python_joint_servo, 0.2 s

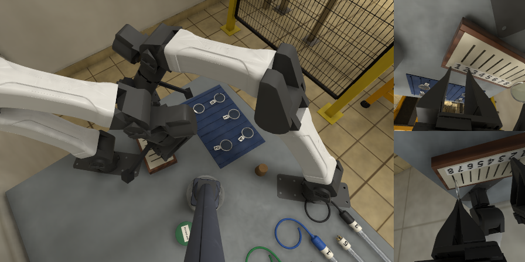R joints 69 44 55 58 60 -47, 191 207 85, -35 50 -79, -84 -55 3, 1. L joints 80 -26 142 49 103 37, 103 126 40, 26 -20 -95, 65 76 2, 30. Camera -99 9 624, 43 6 -90, 14 -99 0
right.servo_j([1.206, 0.768, 0.962, 1.008, 1.042, -0.827])
right.gripper.move(0.001)
left.servo_j([1.390, -0.445, 2.483, 0.853, 1.791, 0.647])
left.gripper.move(0.030)

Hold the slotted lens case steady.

right.servo_j([1.210, 0.757, 0.992, 0.972, 1.035, -0.822])
right.gripper.move(0.000)
left.servo_j([1.390, -0.438, 2.488, 0.834, 1.791, 0.649])
